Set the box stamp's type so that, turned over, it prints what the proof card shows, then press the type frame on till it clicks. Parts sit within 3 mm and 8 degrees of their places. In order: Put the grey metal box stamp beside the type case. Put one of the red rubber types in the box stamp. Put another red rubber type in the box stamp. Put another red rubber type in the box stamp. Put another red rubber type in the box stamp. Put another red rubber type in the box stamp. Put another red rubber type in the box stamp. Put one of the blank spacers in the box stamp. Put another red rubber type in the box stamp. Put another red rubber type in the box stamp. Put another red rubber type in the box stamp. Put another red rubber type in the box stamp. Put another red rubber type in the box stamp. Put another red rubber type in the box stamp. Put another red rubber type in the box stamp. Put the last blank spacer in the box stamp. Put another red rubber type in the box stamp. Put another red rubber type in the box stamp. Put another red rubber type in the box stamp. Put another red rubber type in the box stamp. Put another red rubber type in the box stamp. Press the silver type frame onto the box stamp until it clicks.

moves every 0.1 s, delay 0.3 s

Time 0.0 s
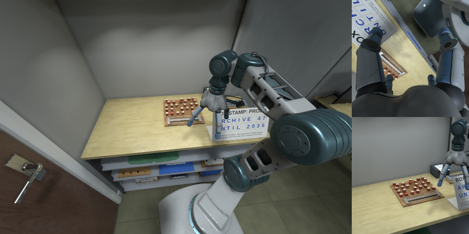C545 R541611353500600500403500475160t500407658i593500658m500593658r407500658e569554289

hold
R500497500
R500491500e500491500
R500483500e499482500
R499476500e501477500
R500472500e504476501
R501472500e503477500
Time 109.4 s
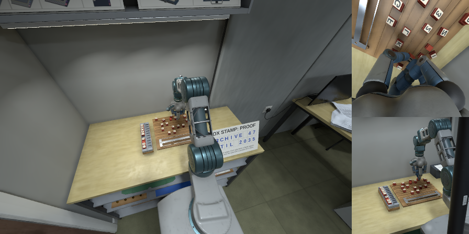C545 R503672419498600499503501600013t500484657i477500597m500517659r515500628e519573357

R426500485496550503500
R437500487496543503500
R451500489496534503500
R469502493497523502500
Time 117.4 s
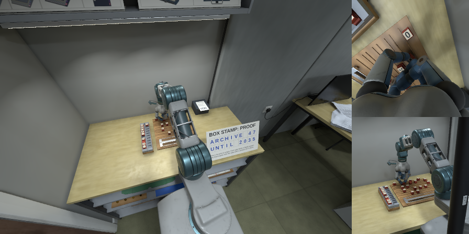C545 R478681424500600500589500546013t500485657i477500597m500517658r515500628e500586363

R475488481499505503500e496488489
R465494474498507504500
R459498469498509505500
R456499466498509505500
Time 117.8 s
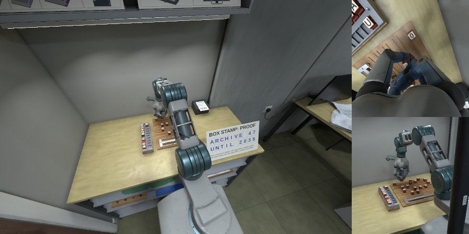C545 R474673421498600500590502543013t500485657i477500597m500517658r515500628e500581359

R461500469498508505500
R470500476498506504500
R482502486498504503500
R490503492499502502500
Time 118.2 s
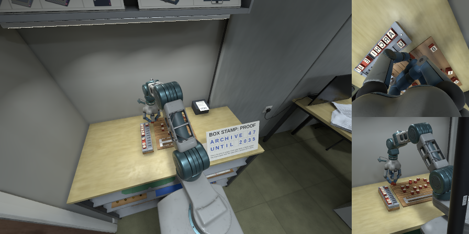C545 R457672408492600498595508531013t500485657i477500597m500517658r515500628e495577353

R496503497
hold
hold
hold
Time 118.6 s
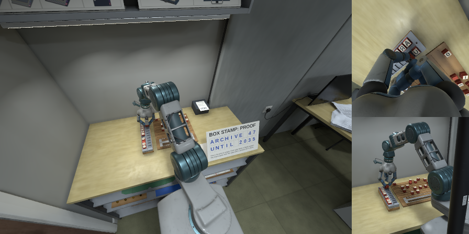C545 R450673402488599497596512526013t500485657i477500597m500517658r515500628e492575350

R501505501500500499500
R501510501500500498500
R502512501
R503509501
R503506500
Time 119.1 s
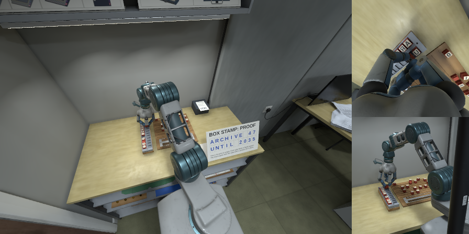C545 R449673402488599497596512526013t500485657i477500597m500517658r515500628e491576350

R501504500
hold
hold
hold
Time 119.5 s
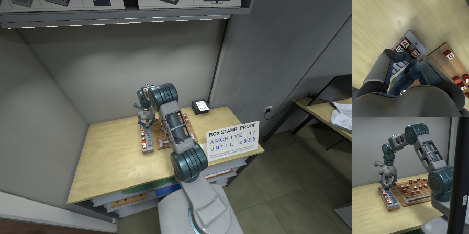C545 R450677402489599497596511526013t500484657i477500597m500517657r515500628e490577351

Rt500496500m500504500
Rt500494500m500506500
R500500500t500493500m500507500
Rt500497500m500503500
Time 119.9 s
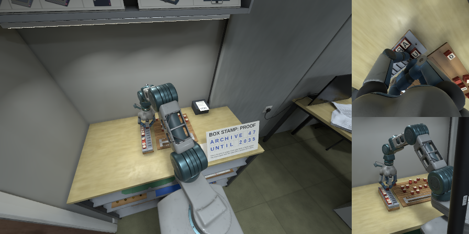C545 R450678402490599497596511526013t500484657i477500597m500517657r515500628e490578351

Rt500501500m500499500
Rt500503500m500497500
hold
hold
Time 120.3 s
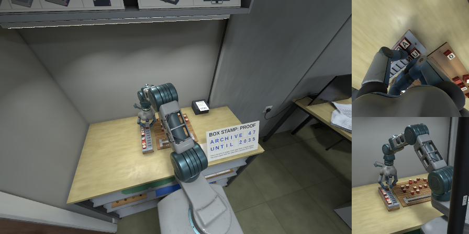C545 R450678402490599497596511526026t500478657i477500597m500523657r515500628e490578351

hold
R500496500
R501491500
R503490501501499500500t500499500
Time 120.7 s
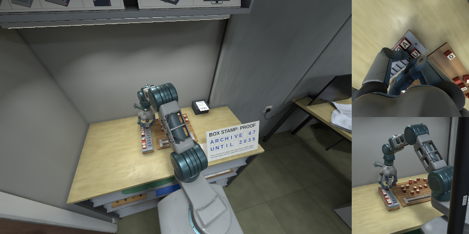C545 R450678402490599497596511526020t500481657i477500597m500520657r515500628e490578351

R507492502501496499500t500499500
R518495505501489499500t500499500
R532498509502481499500t500500501
R549500514503471499500
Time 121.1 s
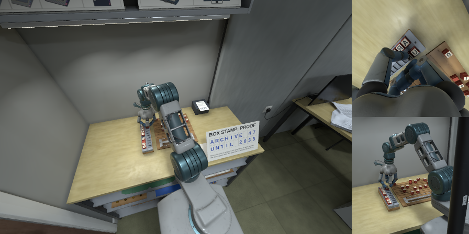C545 R451675403490599498596511528020t500480657i477500597m500520657r515500628e491576350

R561500518503463498500
R570500520503459498500
R573500521503456498500
R574499521503455498500
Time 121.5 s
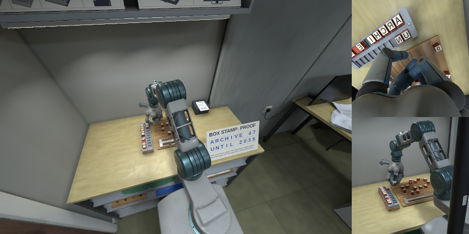C545 R467674407492600498581507558021t500480658i477500597m500520657r515500628e498574352

R573500520502455497500
R569500519502458497500
R562501518502462497500
R548503514501470498500
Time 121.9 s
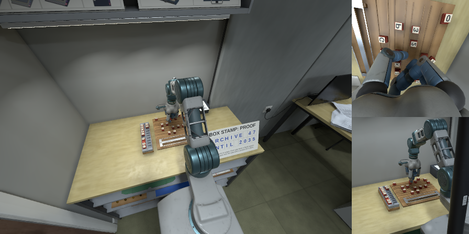C545 R498674416496600499532502595021t500480658i477500597m500520657r515500628e515573356

R533506509501479498500
R518509505501489499500
R507509502500495499500
R502506501
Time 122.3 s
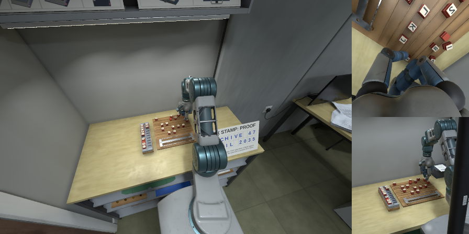C545 R521675423499600499482500598021t500480658i477500597m500520657r515500628e529575360

hold
R499500500
hold
hold
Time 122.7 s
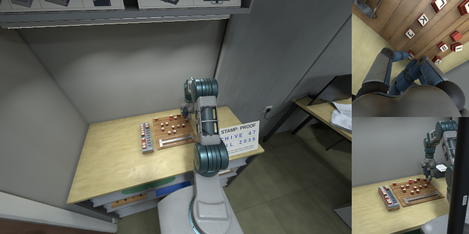C545 R525678424500600499475500597021t500480658i477500597m500520657r515500628e531577362

R500506500
R500512500
R500514500
R500511500
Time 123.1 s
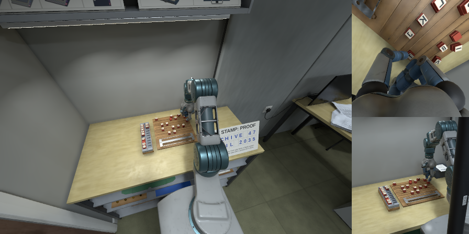C545 R524678424500600500475500597021t500480658i477500597m500520657r515500628e531577362

R500506500
hold
hold
hold
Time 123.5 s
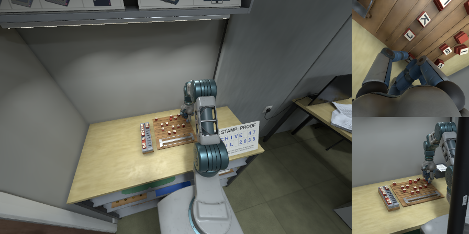C545 R524683424500600500475500597021t500480658i477500597m500520657r515500628e531579364

Rt500504500m500496500
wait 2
Rt500503499m500497500
Rt500504499m500496500
Rt500505498m500494499
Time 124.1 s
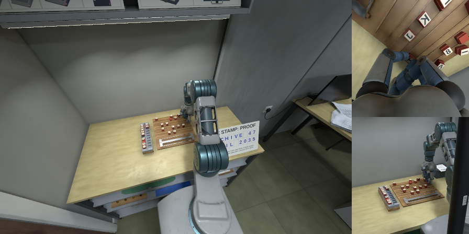C545 R524684424500600500475500597016t500483658i477500597m500518657r515500628e531579364

Rt500505498m500493498
Rm500492497
Rt500505497m500492495
hold
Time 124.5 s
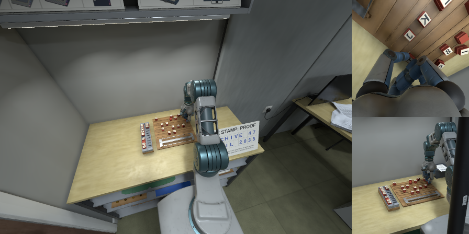C545 R524683424500600500475500597014t500484658i477500597m500517659r515500628e531579364

hold
hold
R500495500
R500488500
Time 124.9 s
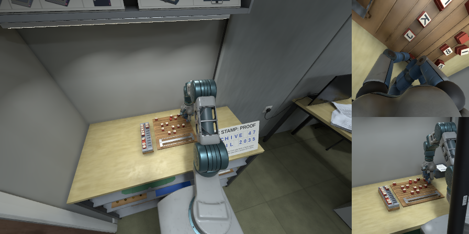C545 R524684424500600500475500597013t500484657i477500597m500517658r515500628e531579364

R500481499500501500500
R497476499500502500500
R488478495500508501500
R476483492500515501500
R460491486499523502500
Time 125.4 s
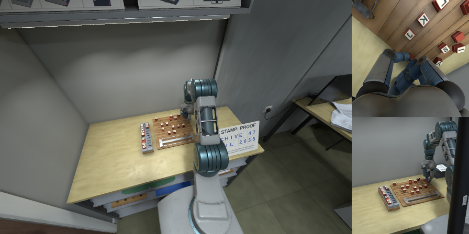C545 R524679424500600500476500597013t500484657i477500597m500517658r515500628e531577362

R446496481498531502500
R437499477497538502500
R431500475497542503500
R429500474497544503500
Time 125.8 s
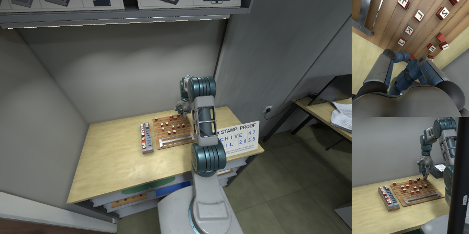C545 R514672420498600500496500600013t500484657i477500597m500517658r515500628e526572358

R429500474497544503500
R430500475496543503500
R433500476495540503500
R444500480496534502500
